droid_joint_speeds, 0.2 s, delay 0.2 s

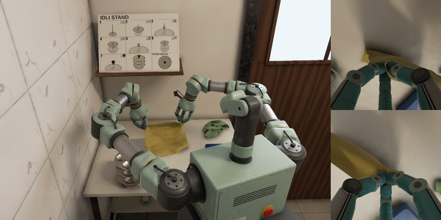R joints 100 21 -93 78 -113 89 -55, 625 -56 179, 24 21 -95, -4 -97 -22, 0, tips 0 -6 147, 6 2 146, -10 6 148. L joints 103 29 -101 71 -99 88 -19, 639 152 179, 16 -24 -96, 81 -53 26, 0, tips 0 9 148, 5 -4 149, -5 -4 148. Torso joints 308. Base. Camera -492 425 959, 81 -28 -51, -34 -94 -2

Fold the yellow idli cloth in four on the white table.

[-0.27, -0.09, -0.08, -0.19, -0.46, -0.51, 0.28, 0.96, 0.000, 0.000, 0.000, 0.000, 0.000, 0.000, 0.000, 0.000, 0.000, -0.30, -0.23, 0.05, -0.48, -0.12, -0.45, -0.04, 0.91, 0.000, 0.000, 0.000, 0.000, 0.000, 0.000, 0.000, 0.000, 0.000, 0.000, 0.000, 0.000, 0.00]
